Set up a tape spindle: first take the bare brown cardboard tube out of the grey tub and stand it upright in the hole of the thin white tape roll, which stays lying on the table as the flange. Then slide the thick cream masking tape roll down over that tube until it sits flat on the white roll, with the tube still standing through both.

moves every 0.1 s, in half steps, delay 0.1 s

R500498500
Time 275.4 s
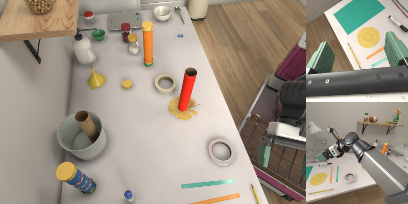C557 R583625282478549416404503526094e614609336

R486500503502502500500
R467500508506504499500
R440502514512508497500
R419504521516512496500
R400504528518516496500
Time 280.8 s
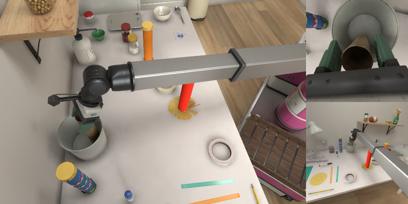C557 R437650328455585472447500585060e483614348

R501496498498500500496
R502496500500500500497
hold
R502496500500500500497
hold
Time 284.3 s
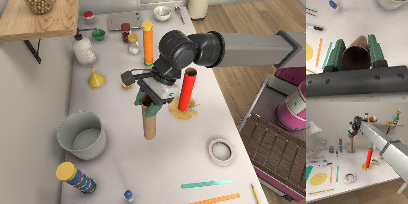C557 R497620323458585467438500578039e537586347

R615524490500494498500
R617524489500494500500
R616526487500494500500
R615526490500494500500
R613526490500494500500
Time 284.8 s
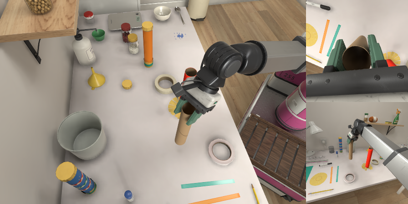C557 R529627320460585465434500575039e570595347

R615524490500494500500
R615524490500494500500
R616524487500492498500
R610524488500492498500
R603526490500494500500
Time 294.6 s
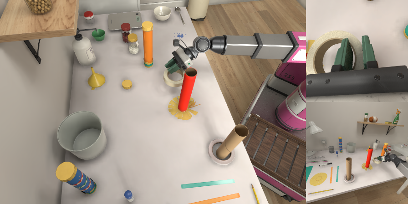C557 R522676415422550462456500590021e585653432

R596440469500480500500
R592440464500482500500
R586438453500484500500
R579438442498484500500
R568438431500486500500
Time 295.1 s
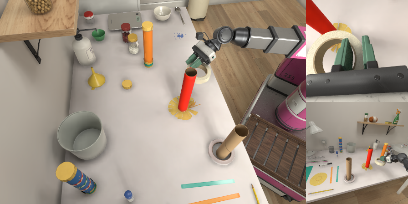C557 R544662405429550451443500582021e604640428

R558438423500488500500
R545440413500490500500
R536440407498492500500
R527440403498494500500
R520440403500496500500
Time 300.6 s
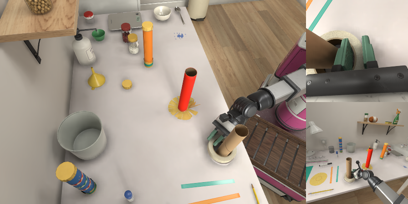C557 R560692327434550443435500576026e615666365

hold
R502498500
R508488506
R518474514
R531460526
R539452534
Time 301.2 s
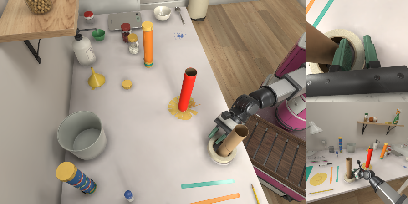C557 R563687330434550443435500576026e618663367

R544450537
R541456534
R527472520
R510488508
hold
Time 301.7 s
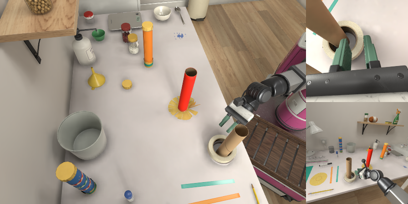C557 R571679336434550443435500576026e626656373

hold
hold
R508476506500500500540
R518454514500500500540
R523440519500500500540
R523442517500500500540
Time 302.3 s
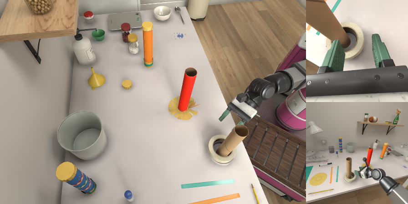C557 R574672339434550443435500576066e629650376

R518448514500500500528
R515462511
R508478506
hold
hold
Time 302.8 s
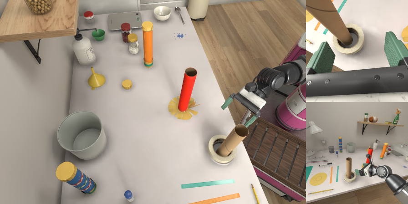C557 R577664341434550443435500576094e632643378

hold
R500498498
hold
R500498498
hold
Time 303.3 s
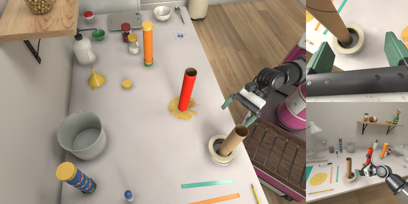C557 R576664341434550443435500576094e632643378

hold
R500498498
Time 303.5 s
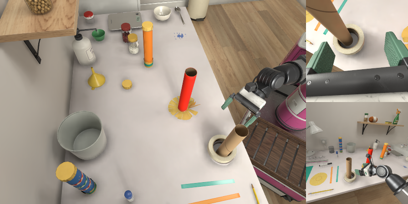C557 R576664341434550443435500576094e632643378

done
